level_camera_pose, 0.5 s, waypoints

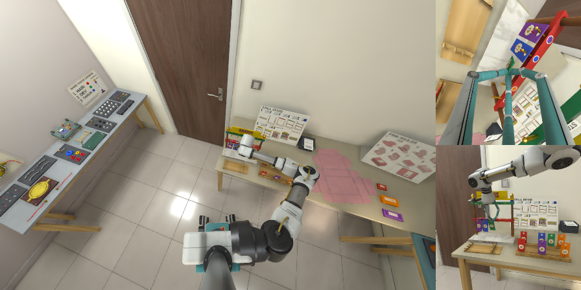R 207 1040 615, 7 93 37, 25 -38 89, 1, tips 0 -8 200, 5 3 199, -5 4 199. Base. Camera 1195, 0 85 53, 100 0 0
R552760404507593537525462589001t500500500i500500500m500500500 B500500500

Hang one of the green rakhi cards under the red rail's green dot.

R553760407508590543524456587000t500511496i495491497m505492497
